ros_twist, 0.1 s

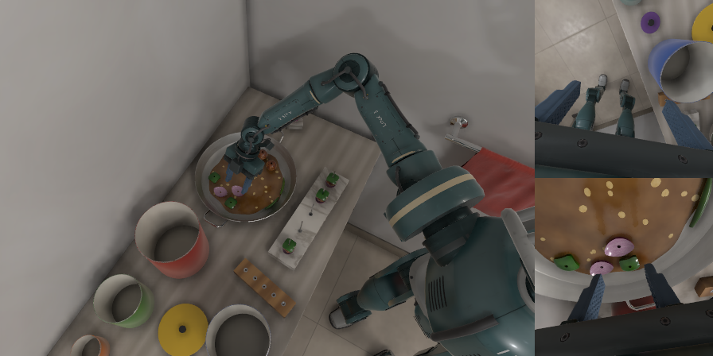R 342 -581 71, 37 17 -91, -43 90 -1, 54. L 480 -11 302, 0 0 -100, 0 -100 0, 110. Base. Camera 474 -89 1083, -20 -41 -89, -91 42 1

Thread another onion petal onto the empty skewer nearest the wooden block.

right_twist: {linear: {x: -0.005, y: -0.006, z: -0.099}, angular: {x: 0.00, y: 0.00, z: 0.05}}
right_gripper: {position: 0.054}
left_twist: {linear: {x: 0.000, y: 0.000, z: 0.000}, angular: {x: 0.00, y: 0.00, z: 0.00}}
left_gripper: {position: 0.110}
cmd_vel: {linear: {x: 0.000, y: 0.000}, angular: {z: 0.00}}
